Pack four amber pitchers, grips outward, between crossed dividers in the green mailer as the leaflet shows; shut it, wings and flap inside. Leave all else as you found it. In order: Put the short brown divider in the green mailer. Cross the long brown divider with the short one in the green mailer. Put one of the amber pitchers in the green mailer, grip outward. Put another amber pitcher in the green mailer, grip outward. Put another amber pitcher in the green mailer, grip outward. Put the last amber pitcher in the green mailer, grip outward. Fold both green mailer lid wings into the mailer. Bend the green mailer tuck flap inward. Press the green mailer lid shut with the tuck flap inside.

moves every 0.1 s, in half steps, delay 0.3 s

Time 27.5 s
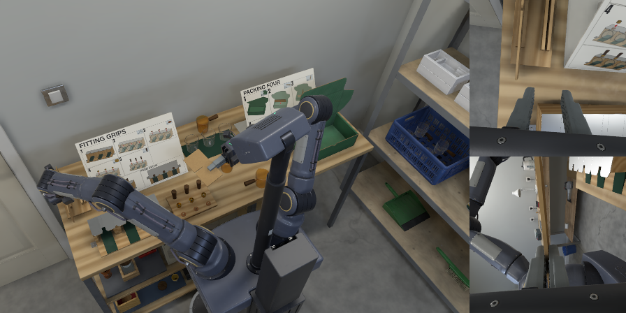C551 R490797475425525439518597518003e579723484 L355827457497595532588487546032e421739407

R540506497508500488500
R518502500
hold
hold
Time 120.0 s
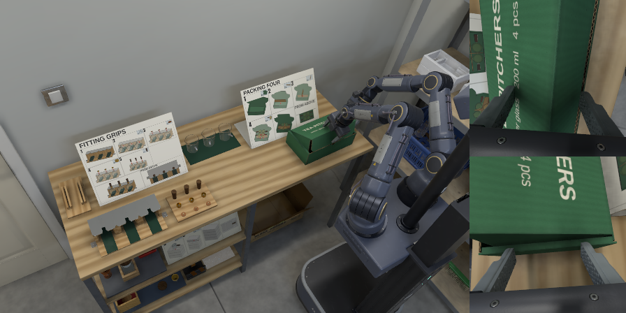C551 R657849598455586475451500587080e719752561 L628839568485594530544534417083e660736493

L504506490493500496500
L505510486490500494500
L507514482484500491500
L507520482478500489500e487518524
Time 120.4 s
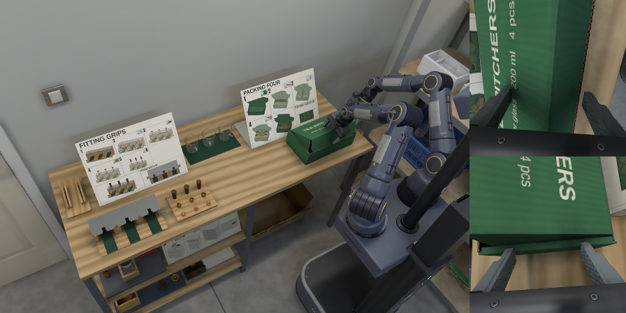C551 R657849598456586475451500587080e719752561 L628840567486595527545531416087e659736493

L507528480472500486503e484526534
L505528486475500486500e478526534
L503528487478500486500e477526536
L502526491482500490500e482524530
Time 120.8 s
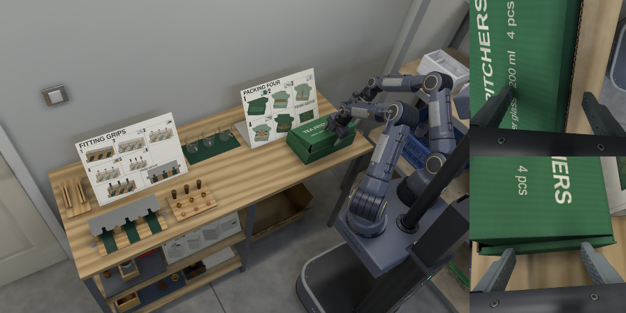C551 R657849598455586475451500587080e719753561 L630843565493599514547516413087e657738497

L500522494488500495500
L498518496494500498500
L498512496
hold
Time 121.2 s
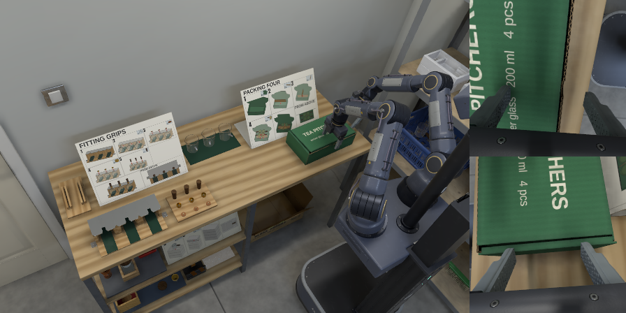C551 R657849598456586475451500587080e719752561 L631848563499600502547502412090e653743503

hold
R497498497 L498494496
R500484497 L498478496
R509464502 L498454496498498499500
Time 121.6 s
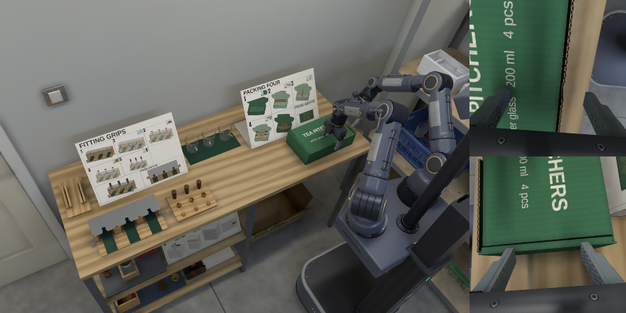C551 R657849598456586475451500587080e719752561 L631849563499600502547502412090e653743503

R523446507 L498432490501496498500
R539430504 L491420471505486494500e493452454
R546420493 L482418450508476491500e486442437
R552414477 L474424438511468488500e479438426
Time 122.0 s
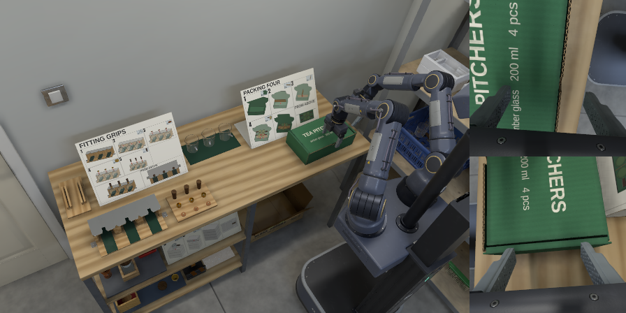C551 R659842599456586475451500587080e721749559 L630840563500600501548501412090e652739499

R550422467 L473434434509466487500e475442425
R539440468 L473442434509468487500e472450428
R525460474 L474448438507470485500e472456428
R513480485 L480460450505476488500
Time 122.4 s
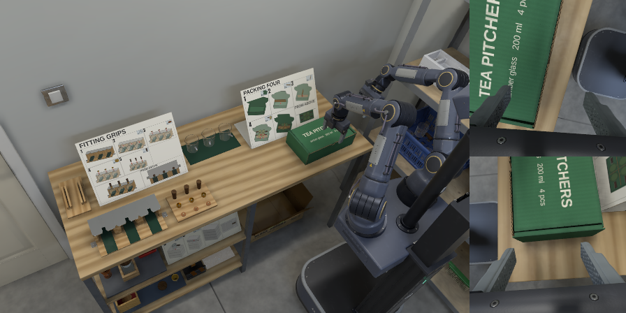C551 R669826596456586475451500587080e729738550 L626825551507599509565502424090e649726484

L486472464504482493500
L493486481501490496500
hold
hold
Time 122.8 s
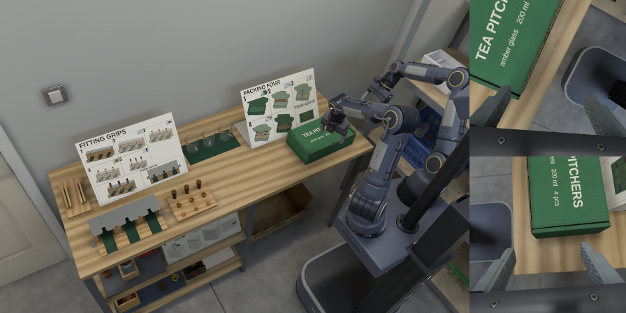C551 R673821593456586475451500587080e732735546 L621816541513598515578500437090e644719471

hold
R498498496
hold
hold
hold
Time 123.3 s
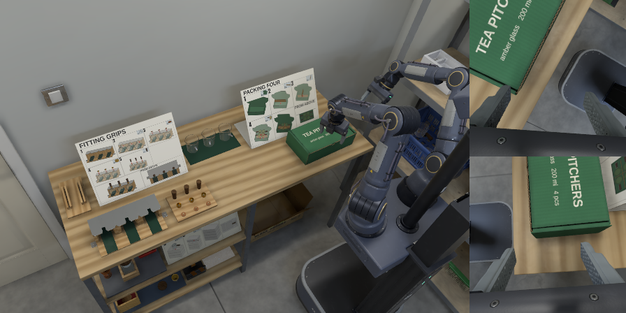C551 R673821593456586475451500587080e732735546 L621816541514598515579499439090e643718470

hold
hold
hold
hold
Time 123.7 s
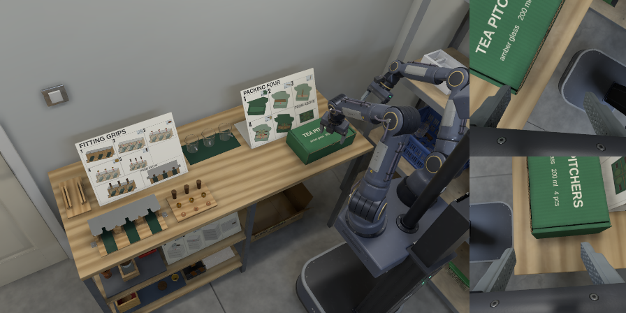C551 R672821593456586475451500587080e732735546 L621816541514598515579499439090e643718471

hold
hold
hold
hold
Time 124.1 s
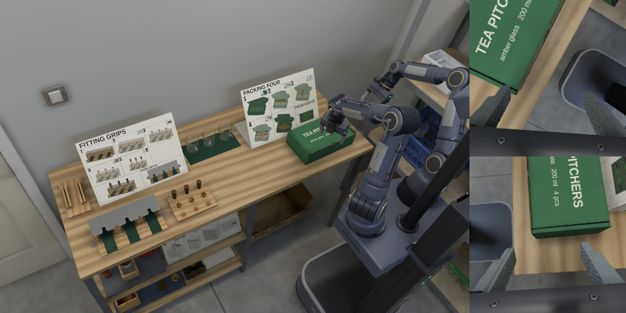C551 R672821593456586475451500587080e732735546 L621816541514598515579499439090e643718471

done
